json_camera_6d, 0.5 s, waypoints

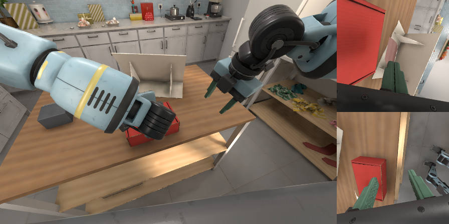R 153 -32 398, -17 54 83, 57 74 -36, 60. L -89 -30 479, -30 -23 93, -17 -94 -29, 0. Base. Head -7 46. Camera 534, 0 -69 -72
{"right": {"position": [0.153, -0.032, 0.398], "rotation": [0.805, -0.406, 0.432, 0.567, 0.741, -0.360], "gripper": 0.060}, "left": {"position": [-0.089, -0.030, 0.479], "rotation": [-0.939, 0.248, -0.239, -0.173, -0.940, -0.293], "gripper": 0.000}, "base": [0.000, 0.000, 0.000], "head": [-0.115, 0.804]}

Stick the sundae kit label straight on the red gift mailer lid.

{"right": {"position": [0.152, -0.032, 0.398], "rotation": [0.805, -0.406, 0.432, 0.567, 0.741, -0.360], "gripper": 0.060}, "left": {"position": [-0.089, -0.030, 0.479], "rotation": [-0.939, 0.248, -0.239, -0.174, -0.940, -0.293], "gripper": 0.000}, "base": [0.001, -0.008, -0.002], "head": [-0.115, 0.803]}
